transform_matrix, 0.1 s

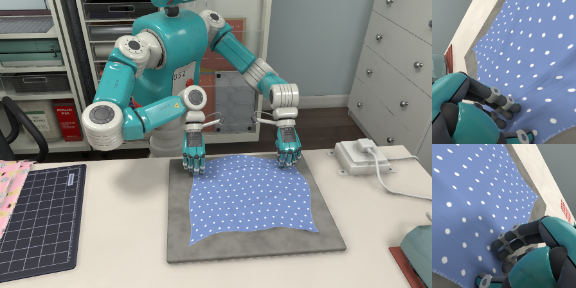R 318 -187 21, 2 -2 -100, 72 -69 3, 22, tips 9 8 82, 14 42 83, 2 38 83, -8 32 81, -18 38 73. L 460 -47 22, 2 -2 -100, -72 69 -3, 16, tips 10 -8 82, 14 -33 83, 3 -34 83, -8 -32 81, -19 -33 72. Camera 751 -650 551, -52 62 -59, 77 64 1
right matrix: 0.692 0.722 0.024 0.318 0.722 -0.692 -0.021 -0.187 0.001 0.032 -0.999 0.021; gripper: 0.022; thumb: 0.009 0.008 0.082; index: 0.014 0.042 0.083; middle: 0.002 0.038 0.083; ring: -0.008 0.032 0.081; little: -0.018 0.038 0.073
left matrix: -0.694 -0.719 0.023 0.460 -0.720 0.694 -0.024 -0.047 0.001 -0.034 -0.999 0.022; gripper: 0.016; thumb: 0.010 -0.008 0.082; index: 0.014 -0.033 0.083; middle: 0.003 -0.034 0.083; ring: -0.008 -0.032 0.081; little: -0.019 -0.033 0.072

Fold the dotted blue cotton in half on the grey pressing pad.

right matrix: 0.691 0.723 0.020 0.317 0.723 -0.691 -0.023 -0.187 -0.003 0.030 -1.000 0.017; gripper: 0.018; thumb: 0.010 0.010 0.082; index: 0.014 0.041 0.082; middle: 0.002 0.033 0.082; ring: -0.008 0.028 0.080; little: -0.018 0.032 0.072
left matrix: -0.693 -0.720 0.022 0.459 -0.721 0.693 -0.026 -0.046 0.003 -0.034 -0.999 0.018; gripper: 0.009; thumb: 0.010 -0.010 0.082; index: 0.014 -0.029 0.081; middle: 0.003 -0.029 0.082; ring: -0.008 -0.029 0.080; little: -0.018 -0.031 0.072
